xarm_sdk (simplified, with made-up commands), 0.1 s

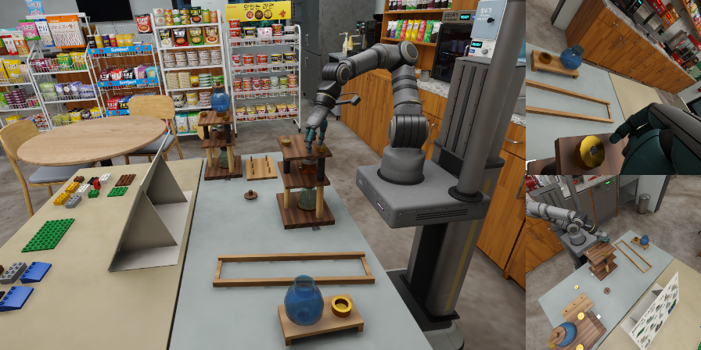R 374 59 266, 0 0 -100, 77 63 0, 31, tips 6 9 104, 12 68 105, 6 37 62. Base. Camera 601 885 615, -7 -89 -46, -99 11 -5
arm.set_servo_cartesian([374.1, 58.8, 266.0, 180.0, 0.1, 129.2])
arm.set_gripper_position(331)
arm.move_thumb(6.2, 8.6, 104.1)
arm.move_index(12.3, 68.5, 105.4)
arm.move_middle(5.6, 36.7, 62.1)
base.move(0.0, 0.0, 0.0)

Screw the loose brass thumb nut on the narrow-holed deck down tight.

arm.set_servo_cartesian([358.8, 67.0, 265.6, 180.1, 0.1, 129.3])
arm.set_gripper_position(318)
arm.move_thumb(11.0, 9.4, 104.1)
arm.move_index(12.3, 67.8, 105.4)
arm.move_middle(5.6, 36.7, 62.2)
